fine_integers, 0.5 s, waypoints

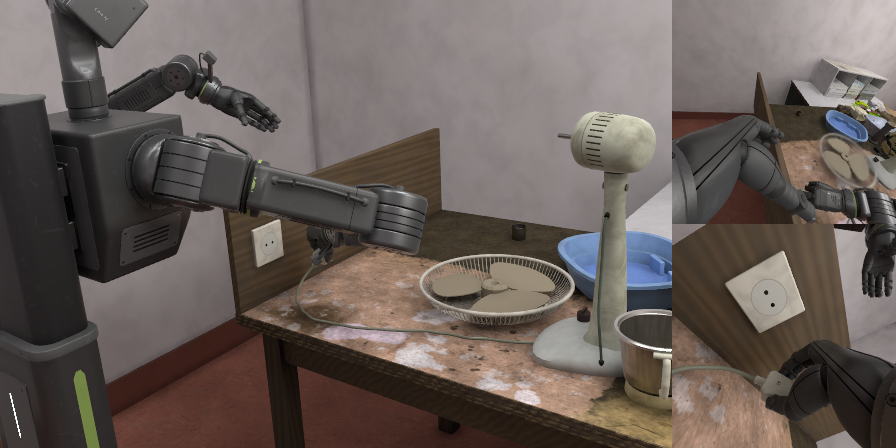R 523 -54 95, 46 32 -83, 19 88 44, 24, tips 14 20 104, 17 57 105, 5 55 105, -8 34 48, -17 32 45. L 515 86 375, -9 -79 -60, -98 -2 17, 81, tips 13 10 103, 18 -89 104, 3 -89 105, -11 -90 102, -24 -88 86. Camera -593 -1039 646, 73 61 -31, 62 -78 -7
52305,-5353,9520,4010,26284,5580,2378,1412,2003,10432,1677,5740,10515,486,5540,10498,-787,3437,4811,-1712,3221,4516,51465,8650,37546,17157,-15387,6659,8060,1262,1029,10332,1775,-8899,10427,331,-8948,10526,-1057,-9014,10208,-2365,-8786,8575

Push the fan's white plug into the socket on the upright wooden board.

49683,-5855,9859,-1059,23510,7302,861,1779,6409,7928,1707,3162,9418,406,3300,9306,-799,3451,4760,-1663,3220,4552,51468,8643,37544,17161,-15390,6664,8060,1262,1029,10332,1775,-8899,10427,331,-8948,10526,-1057,-9014,10208,-2365,-8785,8575
